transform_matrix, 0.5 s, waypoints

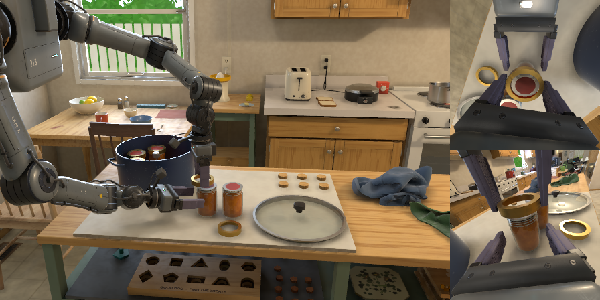R 462 92 78, 90 39 -21, 40 -92 0, 84. L 485 102 141, 0 0 -100, -23 97 0, 73. Base. Camera 536 -1072 665, 2 94 -34, 100 -2 0
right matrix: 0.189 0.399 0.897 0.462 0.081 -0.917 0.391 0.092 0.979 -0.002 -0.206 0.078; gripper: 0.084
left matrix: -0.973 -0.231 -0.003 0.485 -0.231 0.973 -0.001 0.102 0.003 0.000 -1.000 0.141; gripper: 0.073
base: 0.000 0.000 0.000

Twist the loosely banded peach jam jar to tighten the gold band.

right matrix: 0.189 0.407 0.893 0.500 0.082 -0.913 0.399 0.109 0.979 -0.002 -0.206 0.070
left matrix: -0.973 -0.231 -0.003 0.486 -0.231 0.973 -0.001 0.102 0.004 0.000 -1.000 0.142; gripper: 0.063
